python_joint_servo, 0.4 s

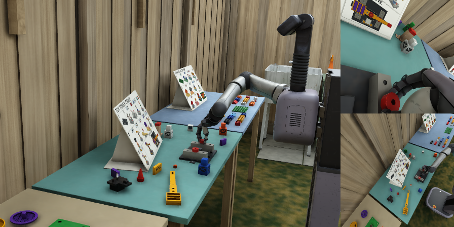R joints 104 40 63 121 -121 -90 126, 460 -111 58, 0 0 -100, 75 -66 0, 22, tips 12 20 104, 20 54 105, 5 55 105, -9 36 47. Torso joints 658. Base. Camera 70 1680 651, 29 -93 -25, -95 -31 4
arm.servo_j([1.822, 0.697, 1.105, 2.120, -2.110, -1.578, 2.201])
arm.gripper.move(0.022)
arm.move_thumb(0.012, 0.020, 0.104)
arm.move_index(0.020, 0.054, 0.105)
arm.move_middle(0.005, 0.055, 0.105)
arm.move_ring(-0.009, 0.036, 0.047)
torso.move(0.658)
base.move(0.000, 0.000, 0.000)

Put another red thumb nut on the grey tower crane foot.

arm.servo_j([1.834, 0.723, 1.089, 2.147, -2.146, -1.530, 2.134])
arm.gripper.move(0.024)
arm.move_thumb(0.012, 0.018, 0.104)
arm.move_index(0.020, 0.056, 0.105)
arm.move_middle(0.005, 0.057, 0.105)
